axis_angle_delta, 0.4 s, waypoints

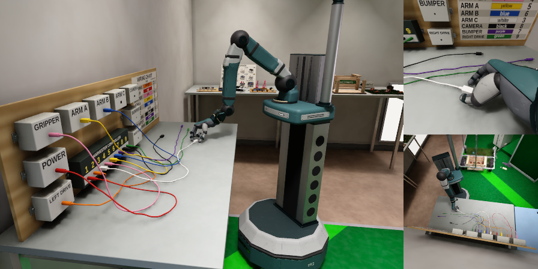R 557 -76 14, 52 39 -76, 60 -80 0, 18, tips 16 24 124, 15 69 125, 7 43 74. Base. Camera 1049 1221 491, -36 -88 -31, -93 38 -1

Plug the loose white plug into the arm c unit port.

position: 0.0 0.0 -0.1; rotation: 0.63 0.01 0.77 0.1; gripper: 1.2; thumb: -0.1 0.5 0.0; index: 0.0 -0.4 0.0; middle: 0.0 0.1 0.0
base: 0.0 0.0 0.0
